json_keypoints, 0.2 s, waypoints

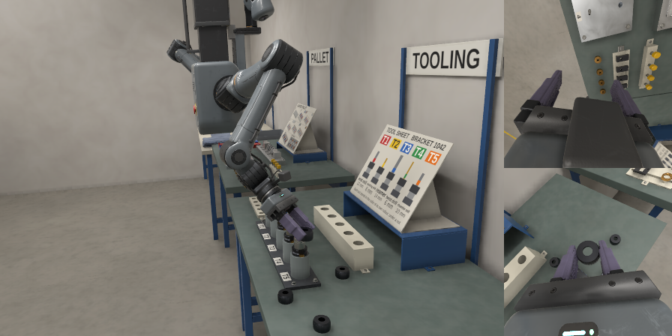R 139 -719 1017, 53 -54 -65, -71 -70 0, 41. L 100 581 1108, 0 0 -100, 91 -41 0, 94. Base. Camera -149 -1667 1446, 16 96 -25, 98 -18 -5
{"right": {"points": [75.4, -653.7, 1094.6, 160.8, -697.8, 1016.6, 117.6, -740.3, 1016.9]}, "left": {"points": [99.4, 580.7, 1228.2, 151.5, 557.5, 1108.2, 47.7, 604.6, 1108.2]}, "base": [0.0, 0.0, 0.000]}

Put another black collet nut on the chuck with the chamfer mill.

{"right": {"points": [77.2, -610.3, 1115.7, 152.8, -663.8, 1038.6, 139.0, -679.4, 1038.7]}, "left": {"points": [99.5, 580.5, 1228.2, 151.6, 557.4, 1108.2, 47.8, 604.4, 1108.2]}, "base": [0.1, -0.1, 0.000]}
